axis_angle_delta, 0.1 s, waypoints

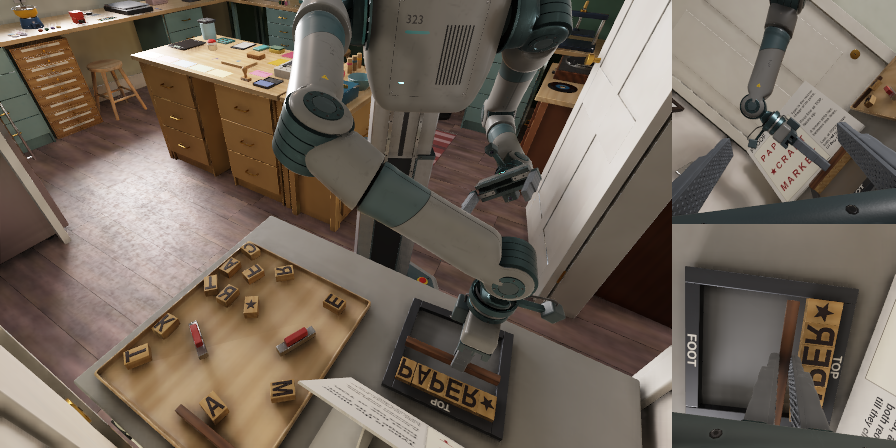R 636 24 902, 0 -1 -100, 89 -45 0, 13. L 360 130 1059, 83 -54 15, -32 -67 -67, 128. Base. Camera 968 -223 1530, -75 1 -66, 0 100 2

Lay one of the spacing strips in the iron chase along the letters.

right position: 0.2 0.4 0.0; rotation: 0.46 -0.71 0.54 0.4; gripper: 0.8
left position: 0.0 0.0 0.0; rotation: 0.91 0.18 -0.37 0.1
base: 0.0 0.0 0.1
